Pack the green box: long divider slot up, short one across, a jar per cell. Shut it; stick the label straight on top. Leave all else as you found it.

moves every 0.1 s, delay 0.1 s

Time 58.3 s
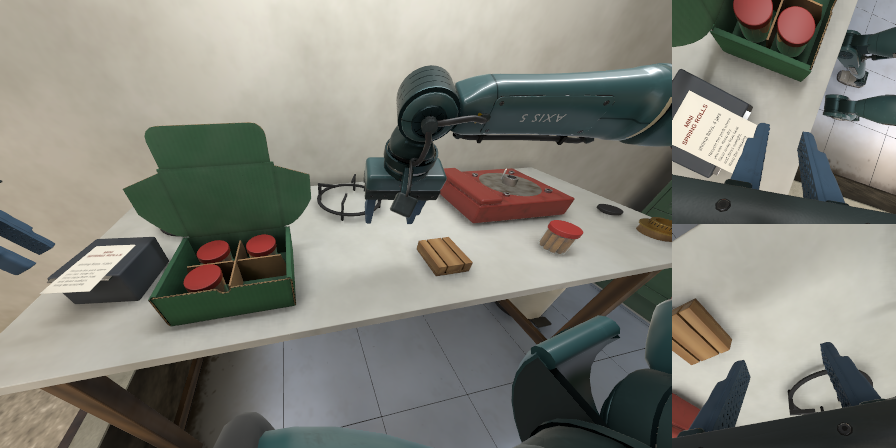C536 R529566339501594534400500503067e599515305 L403555301537592513534500406028e369535227 E481536

R557498508500505499500
R557497507500505499500
R556497507500505500500
R556497508500505500500
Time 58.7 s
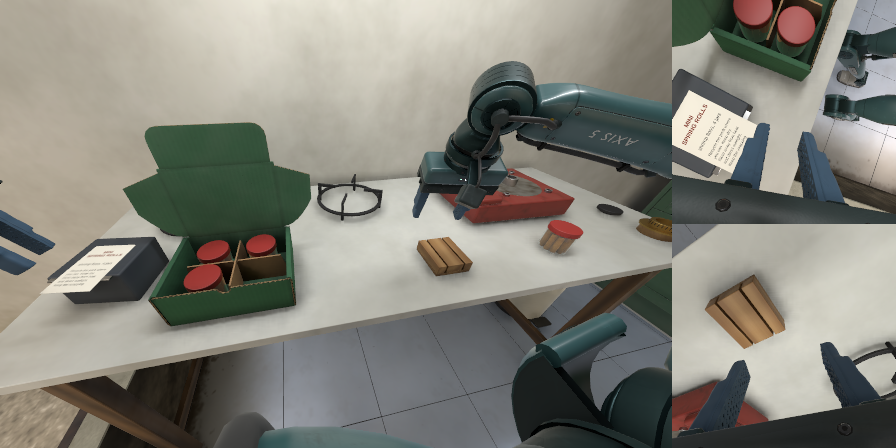C536 R552565341503594534400500509067e615528294 L403555301537592513534500406028e369535227 E481536

R556497508500505499500
R557497507500505499500
R556497507500505499500
R556497507500506499500
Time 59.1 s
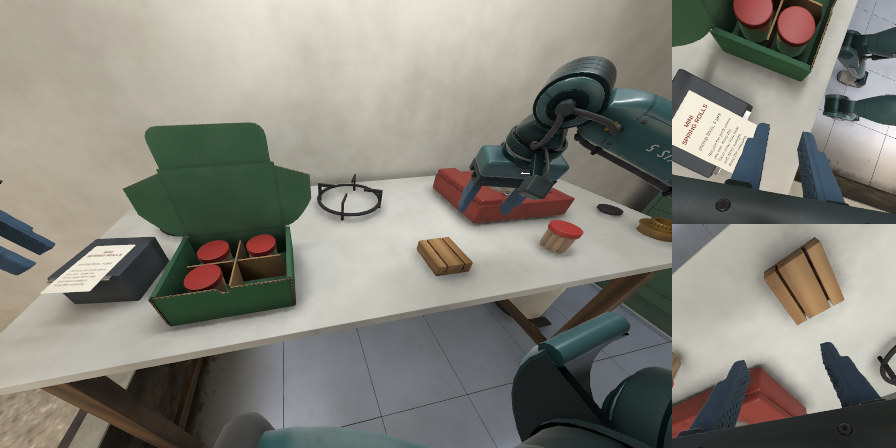C536 R576564344505594534401499516067e624542283 L403555301537592513534500406028e369535227 E481536

R556497508500506499500e505522486 Le500500500
R556497508500505499500
R556497508501505499500
R556498507500505499500
